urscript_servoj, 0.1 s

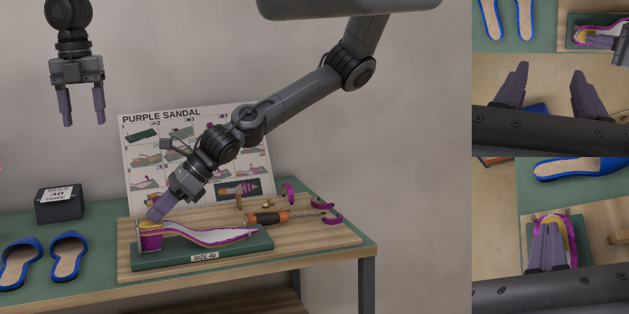R joints 32 23 -82 87 -8 -26 -134, 441 82 112, 43 61 -67, 82 -58 0, 0. L joints 104 30 -117 96 -69 9 -70, 509 175 335, 1 -1 -100, -71 -71 0, 56. Torso joints 664. Base. Camera -415 716 504, 67 -70 -25, -74 -67 -7
servoj([0.5656, 0.4094, -1.4276, 1.5225, -0.1326, -0.4573, -2.3409]) # right
rq_move(255) # right
servoj([1.8086, 0.5250, -2.0378, 1.6820, -1.1971, 0.1624, -1.2170]) # left
rq_move(103) # left
set_torso([0.664])
set_base([0.000, 0.000, 0.0000])

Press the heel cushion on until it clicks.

servoj([0.5828, 0.3939, -1.4168, 1.5126, -0.2091, -0.5051, -2.3016]) # right
rq_move(228) # right
servoj([1.8076, 0.5252, -2.0379, 1.6837, -1.1966, 0.1614, -1.2157]) # left
set_base([0.000, 0.000, 0.0001])
